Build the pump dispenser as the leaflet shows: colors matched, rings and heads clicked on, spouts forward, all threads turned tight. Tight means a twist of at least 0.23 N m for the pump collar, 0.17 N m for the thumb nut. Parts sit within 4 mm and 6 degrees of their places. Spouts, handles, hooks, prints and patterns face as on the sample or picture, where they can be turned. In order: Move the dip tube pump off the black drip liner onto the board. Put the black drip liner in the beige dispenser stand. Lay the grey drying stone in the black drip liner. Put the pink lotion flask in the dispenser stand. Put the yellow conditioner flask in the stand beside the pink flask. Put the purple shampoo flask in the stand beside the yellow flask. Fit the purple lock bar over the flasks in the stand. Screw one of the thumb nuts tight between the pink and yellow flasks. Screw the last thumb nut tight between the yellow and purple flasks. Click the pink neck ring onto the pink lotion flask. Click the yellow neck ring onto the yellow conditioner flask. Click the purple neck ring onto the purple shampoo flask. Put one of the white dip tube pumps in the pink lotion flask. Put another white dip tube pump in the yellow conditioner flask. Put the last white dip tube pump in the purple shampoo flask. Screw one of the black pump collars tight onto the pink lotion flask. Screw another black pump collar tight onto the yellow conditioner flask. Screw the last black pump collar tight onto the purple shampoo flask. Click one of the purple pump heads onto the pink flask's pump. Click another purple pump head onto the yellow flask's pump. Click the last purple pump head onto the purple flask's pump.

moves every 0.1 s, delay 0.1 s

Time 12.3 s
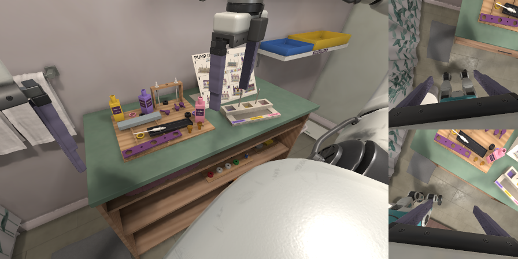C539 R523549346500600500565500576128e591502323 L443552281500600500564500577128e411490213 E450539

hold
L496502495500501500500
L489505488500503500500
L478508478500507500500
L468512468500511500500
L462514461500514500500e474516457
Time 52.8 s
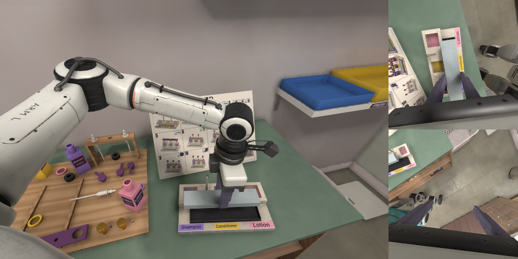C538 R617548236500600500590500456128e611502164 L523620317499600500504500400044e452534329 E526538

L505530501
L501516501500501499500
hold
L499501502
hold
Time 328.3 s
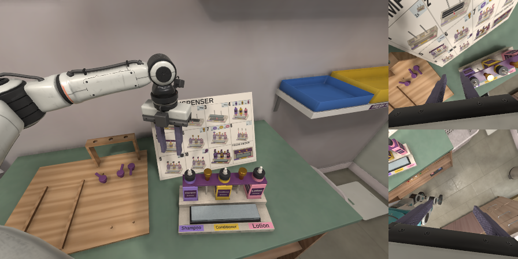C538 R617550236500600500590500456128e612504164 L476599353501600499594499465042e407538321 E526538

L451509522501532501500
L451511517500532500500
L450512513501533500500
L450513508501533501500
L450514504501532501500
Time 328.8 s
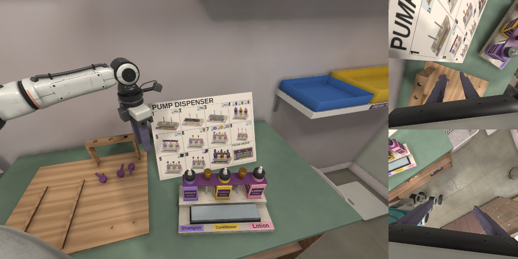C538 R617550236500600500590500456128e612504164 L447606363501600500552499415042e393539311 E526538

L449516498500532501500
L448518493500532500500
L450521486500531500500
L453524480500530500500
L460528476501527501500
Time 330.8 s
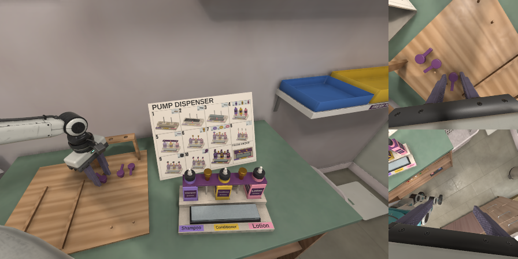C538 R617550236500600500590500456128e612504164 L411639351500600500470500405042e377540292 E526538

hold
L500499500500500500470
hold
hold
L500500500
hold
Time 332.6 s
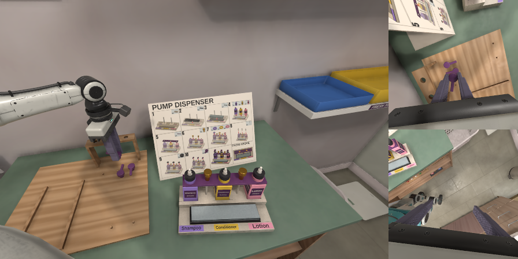C538 R617551236500600500590500456128e612504164 L437611363500600500515500401026e386540305 E526538

L558484509500475500500
L560485506500474499500
L560486503500473499500
L560487500500472500500
L560489498501472500500e542495523
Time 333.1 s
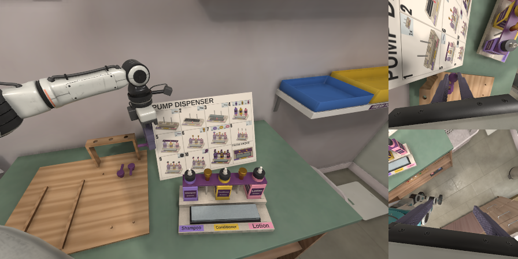C538 R617550236500600500590500456128e612504164 L467604365500600499557500418026e407540321 E526538

L560490496501472499500e543494520
L560490493500472499500e545495517
L560490491500472499500e547497514
L560490489501472499500e549496511
L559491486501473500500e549494507
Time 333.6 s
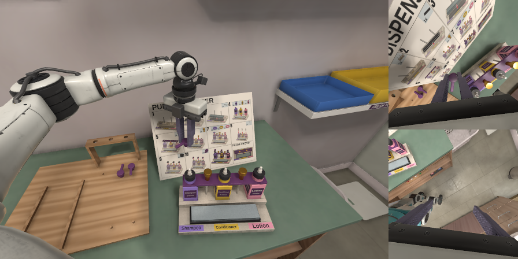C538 R617550236500600500590500456128e612504164 L499598360500600500590500457026e432537329 E526538

L559492484500474500500
L558493482500475499500
L558493480500476499500
L556494477501477499500
L554495473501479499500e548494490
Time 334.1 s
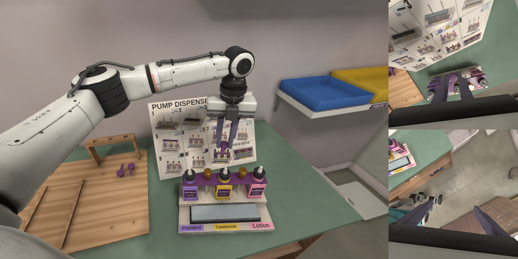C538 R617550236500600500590500456128e612504164 L531594350499600500600501502026e460535328 E526538

L550497471500481499500e543495487
L544499471500484499500e538496486
L532503475500489499500e528500489
L520505482500493499500e517503494
L509505491500496500500
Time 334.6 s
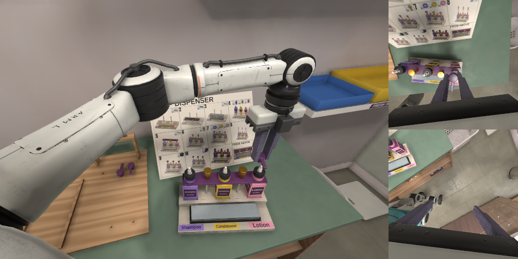C538 R617550236500600500590500456128e612504164 L551595336500600500596500528026e478534322 E526538

hold
hold
hold
hold
hold
R500498500 L500499500
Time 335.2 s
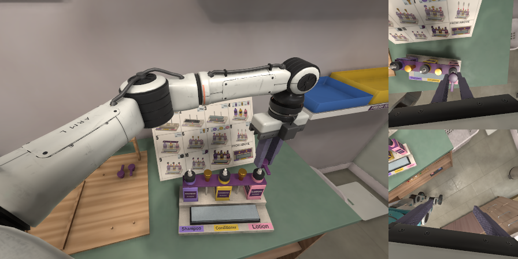C538 R617552236500600500590500456128e613505164 L552597335500600500596500529026e479535321 E526538

L499500499
L499502498
L499504499
L500505500
L500505500
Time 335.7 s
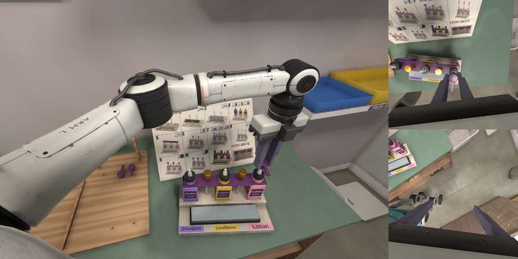C538 R617551236500600500590500456128e612505164 L552598335500600500596500529026e478536322 E526538

hold
L500501500
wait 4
L500501499
L500502499
hold
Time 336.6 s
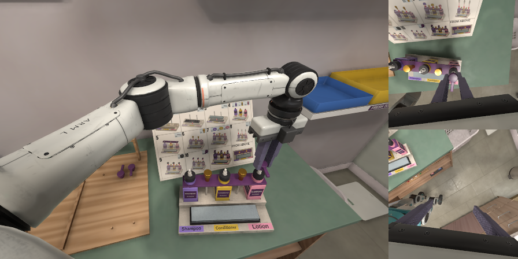C538 R617551236500600500590500456128e612505164 L552599335500600500596500529026e478537322 E526538

hold
R500502500 L500507500
L500511500
L499514500
L500519500
L500523500
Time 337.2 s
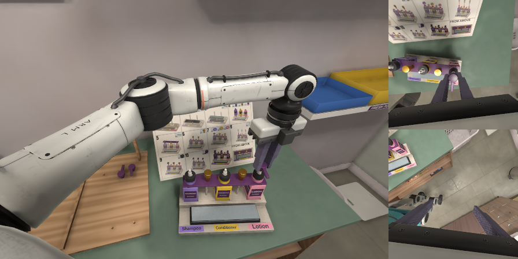C537 R617552236500600500590500456128e613505164 L552600335500600501596500529026e478538322 E526538

L500526500
L500526500
L500526500
hold
hold
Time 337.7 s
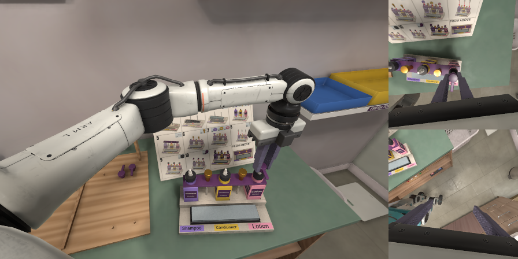C537 R617552236500600501590500456128e613505165 L552601336500600501596499529026e479539323 E526538

R502498503 L500512500
L500502500
L500500500
hold
R500500500
hold
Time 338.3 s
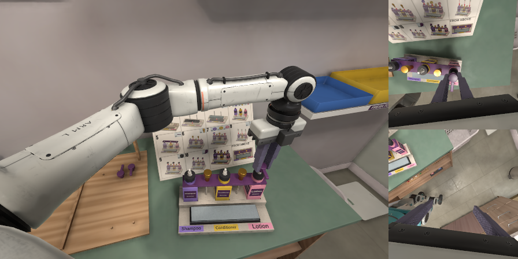C537 R617551236500600500590500456128e612504164 L552601335499600500596501529026e478538322 E526538

L500500500500500500511
hold
hold
hold
L500498500
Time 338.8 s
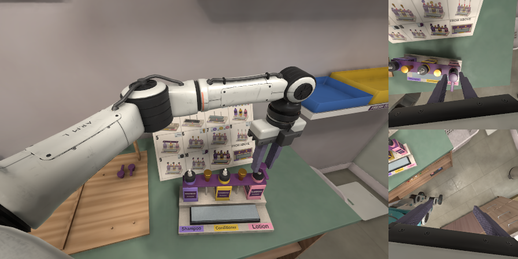C538 R617551236500600500590500456128e612505164 L552601335499600500596501529037e478538322 E526538

L499490500
L497480500
L487477502500501499500
L474480503
L457487507500501500500e457494516
